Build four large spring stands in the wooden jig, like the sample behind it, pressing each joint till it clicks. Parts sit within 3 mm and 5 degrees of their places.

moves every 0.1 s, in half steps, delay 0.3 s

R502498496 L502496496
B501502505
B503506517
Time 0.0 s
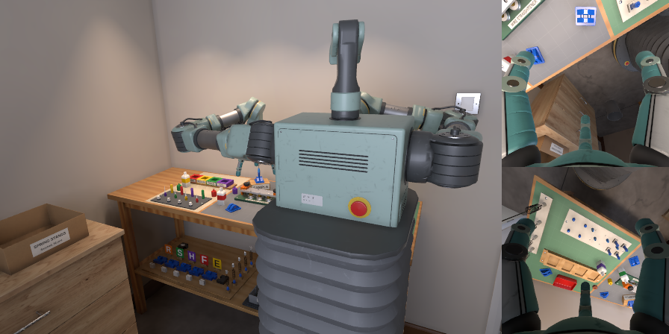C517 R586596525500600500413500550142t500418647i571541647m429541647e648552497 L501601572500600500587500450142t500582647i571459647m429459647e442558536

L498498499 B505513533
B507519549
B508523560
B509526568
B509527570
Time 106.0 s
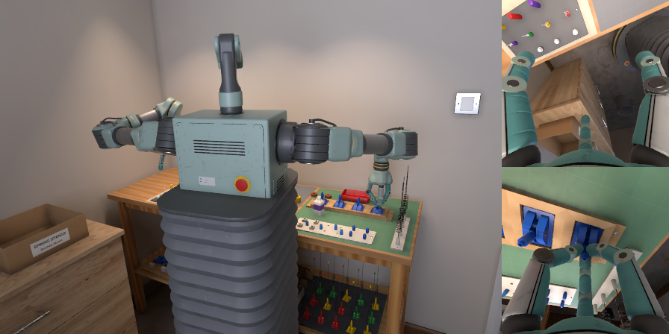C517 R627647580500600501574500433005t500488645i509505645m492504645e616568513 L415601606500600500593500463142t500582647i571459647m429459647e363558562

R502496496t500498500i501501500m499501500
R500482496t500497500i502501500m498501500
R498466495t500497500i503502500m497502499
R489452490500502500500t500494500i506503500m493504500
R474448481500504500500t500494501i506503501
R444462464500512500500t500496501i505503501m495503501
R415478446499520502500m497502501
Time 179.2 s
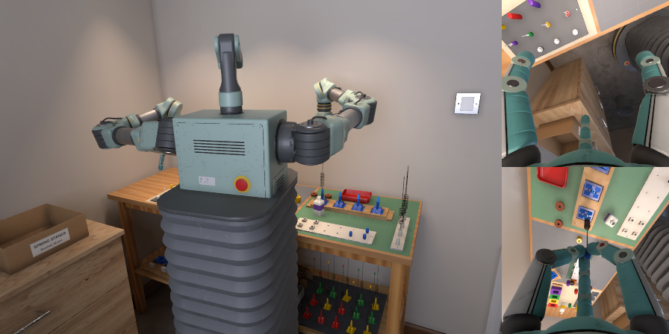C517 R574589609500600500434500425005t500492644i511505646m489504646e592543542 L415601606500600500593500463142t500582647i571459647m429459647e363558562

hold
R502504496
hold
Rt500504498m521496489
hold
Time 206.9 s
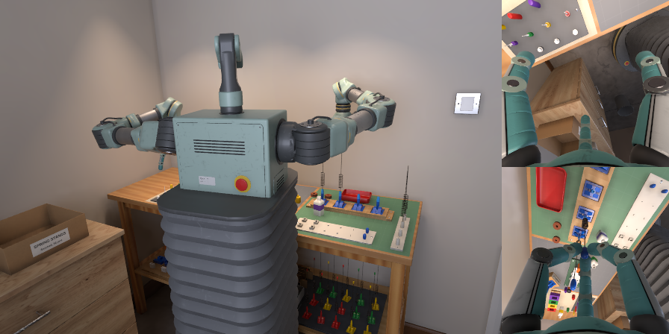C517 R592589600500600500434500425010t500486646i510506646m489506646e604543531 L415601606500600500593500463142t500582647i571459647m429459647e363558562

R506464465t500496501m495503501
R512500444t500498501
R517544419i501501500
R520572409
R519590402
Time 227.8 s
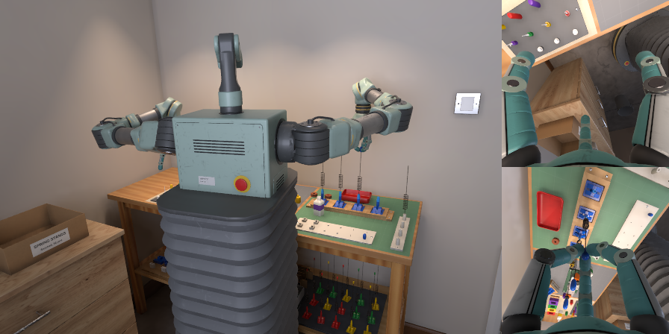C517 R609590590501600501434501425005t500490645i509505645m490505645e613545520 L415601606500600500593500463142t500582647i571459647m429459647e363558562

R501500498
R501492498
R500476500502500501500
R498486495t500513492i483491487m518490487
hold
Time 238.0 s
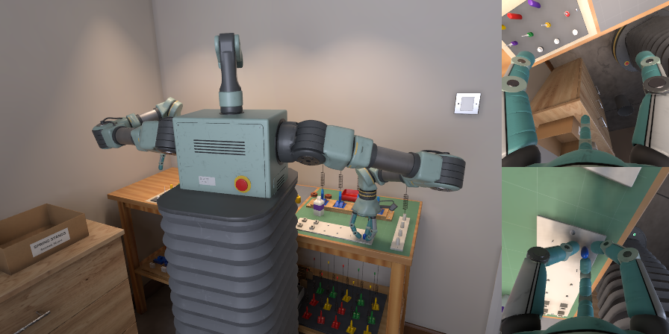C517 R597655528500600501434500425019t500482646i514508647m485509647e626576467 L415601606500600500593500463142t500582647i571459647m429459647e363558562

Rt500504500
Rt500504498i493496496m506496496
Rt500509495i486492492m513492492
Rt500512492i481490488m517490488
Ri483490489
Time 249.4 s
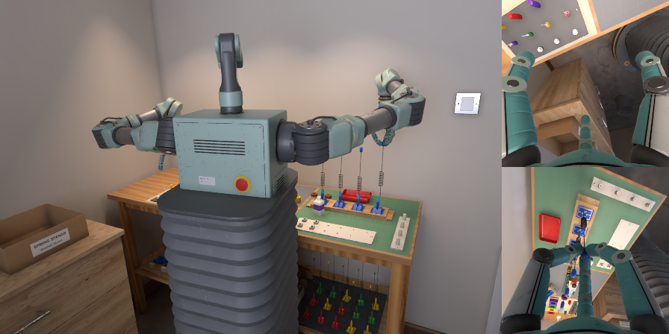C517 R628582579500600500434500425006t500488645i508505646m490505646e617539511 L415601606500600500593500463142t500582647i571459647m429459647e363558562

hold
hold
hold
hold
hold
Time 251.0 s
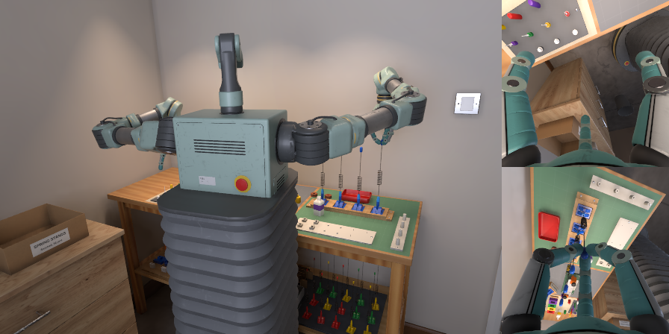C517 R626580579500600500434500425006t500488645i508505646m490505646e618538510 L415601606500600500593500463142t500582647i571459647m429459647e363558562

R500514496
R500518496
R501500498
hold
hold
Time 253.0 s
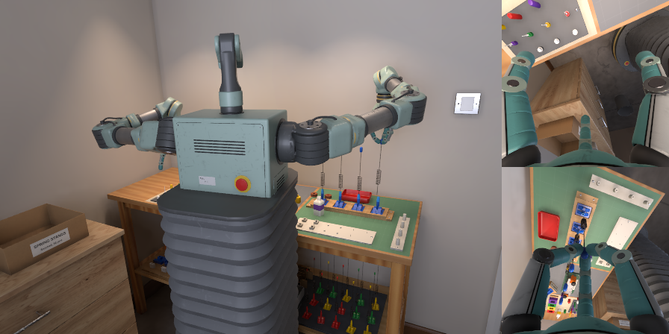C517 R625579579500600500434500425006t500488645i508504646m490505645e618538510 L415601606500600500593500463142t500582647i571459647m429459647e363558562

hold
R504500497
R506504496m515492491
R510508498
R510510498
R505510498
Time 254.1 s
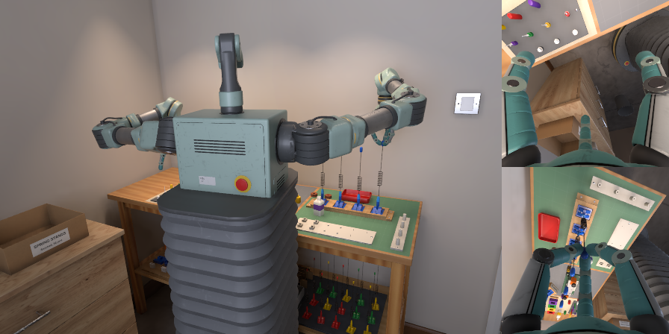C517 R627581579500600500434500425006t500488645i508504646m490505646e618539510 L415601606500600500593500463142t500582647i571459647m429459647e363558562

R500514496
R499512497
R501512498
R500512500
R501512503
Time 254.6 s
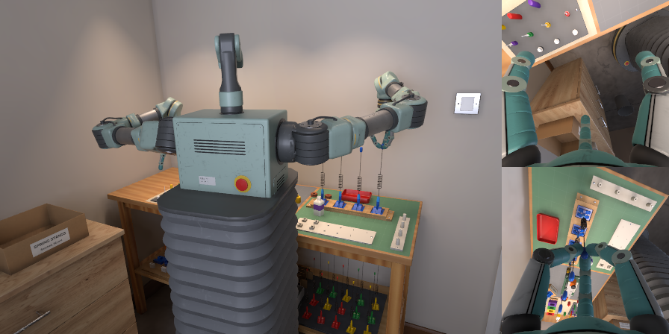C517 R627585579500600500434500425006t500488645i508504646m490505646e618541510 L415601606500600500593500463142t500582647i571459647m429459647e363558562

R500512504
R500512504
R498512504
R499512502
R500512500
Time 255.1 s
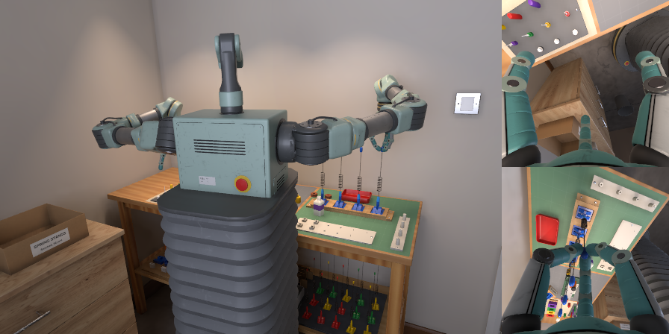C517 R627588580500600500434500425006t500488645i508504646m490505646e618543510 L415601606500600500593500463142t500582647i571459647m429459647e363558562

R501512498
R504516497
R504522497
R501498498
Rm514492492
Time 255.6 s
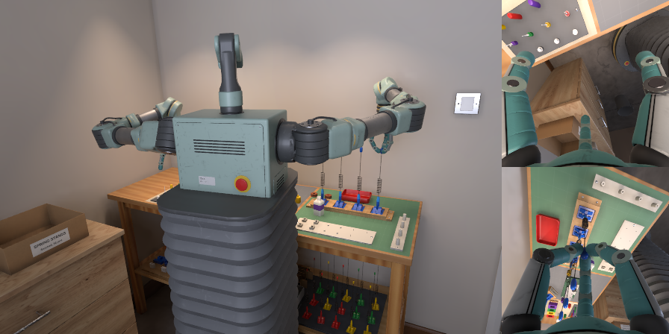C517 R627589580500600500434500425006t500488645i508504646m490505646e618544511 L415601606500600500593500463142t500582647i571459647m429459647e363558562

hold
hold
hold
hold
Rt500506497i492495495m508495496
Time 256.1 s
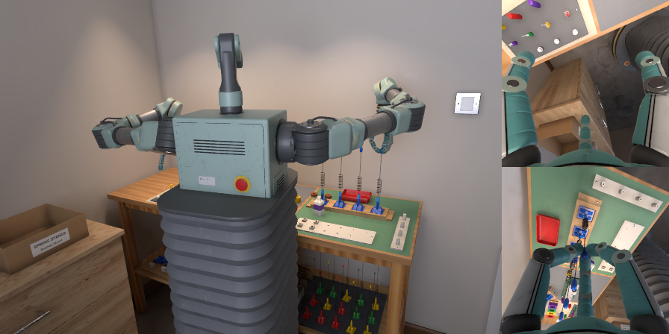C517 R627590581500600500434500425006t500488645i508504646m490505646e618544512 L415601607500600500593500463142t500582647i571459647m429459647e363558562

R500496496t500501500i499500500m501500500
Rt500499500i501501500m499501500
R499492497t500497500i502501500m498501500
R499478497t500496499i503501499m497502499
R500462496t500491500i509505500m492504500
R494452486t500484500i516510500m486508500
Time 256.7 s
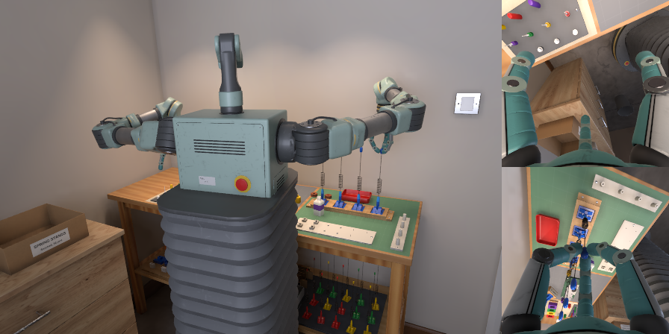C517 R627589580500600500434500425009t500487646i510505647m489506647e618543511 L415601606500600500593500463142t500582647i571459647m429459647e363558562

R484452468t500479501i520512501m481511501
R470456443t500485501
R458462417
R449466400
R444470391499500502500i502501500
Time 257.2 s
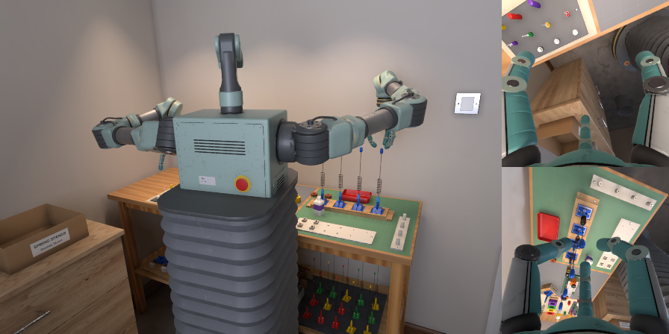C517 R625582578500600500434500425047t500467646i526515647m473515647e618540510 L415601606500600500593500463142t500582647i571459647m429459647e363558562

R443474392
R447480399
R456494421
R470506443
R484510468
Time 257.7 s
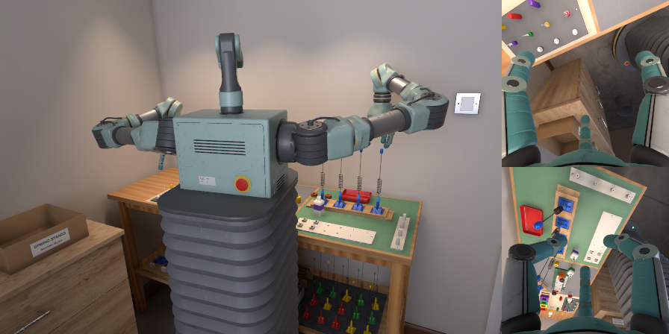C517 R616576561500600500434501425059t500462647i533519647m467519647e624538493 L415601606500600500593500463142t500582647i571459647m429459647e363558562

hold
R498502495
hold
hold
hold
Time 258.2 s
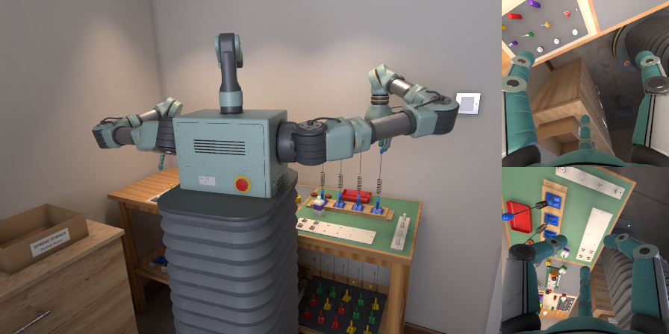C517 R610577550500600500434500425059t500462647i533519647m467519647e627540485 L415601606500600500593500463142t500582647i571459647m429459647e363558562

hold
hold
hold
hold
hold
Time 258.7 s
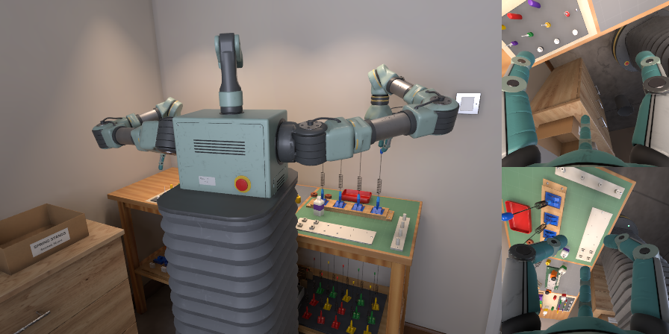C517 R610577550500600500434500425059t500462647i533519647m467519647e627540485 L415601606500600500593500463142t500582647i571459647m429459647e363558562

hold
hold
hold
hold
hold
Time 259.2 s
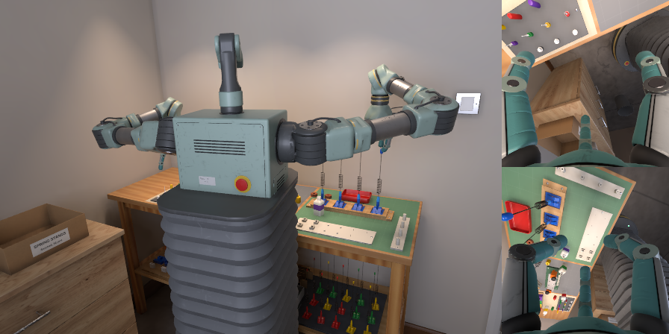C517 R610577550500600500434500425059t500462647i533519647m467519647e627540485 L415601606500600500593500463142t500582647i571459647m429459647e363558562

done
